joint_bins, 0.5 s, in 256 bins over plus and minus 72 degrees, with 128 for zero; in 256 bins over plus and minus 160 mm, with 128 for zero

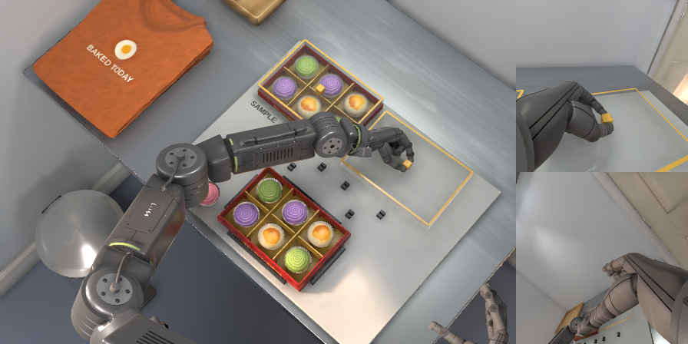R joints 28 29 -4 119 77 -53 67, 518 -109 1135, 2 100 -3, 100 -2 5, 81, tips 13 -10 103, 18 89 104, 3 90 105, -11 90 102, -24 88 86. L joints 60 38 -68 60 89 -26 36, 710 210 851, 19 -70 -69, -97 -26 0, 4, tips 13 -27 104, 13 -51 105, 5 -36 59, -8 -34 53, -18 -33 48. Torso joints 682. Camera 155 -202 2333, 18 35 -92, 82 -57 -5

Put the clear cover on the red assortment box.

128 128 128 128 128 128 128 255 128 128 128 128 128 128 128 128 128 128 128 128 128 128 128 133 135 126 142 118 123 145 0 128 128 128 128 128 128 128 128 125 128 128 125 128 127 125 128
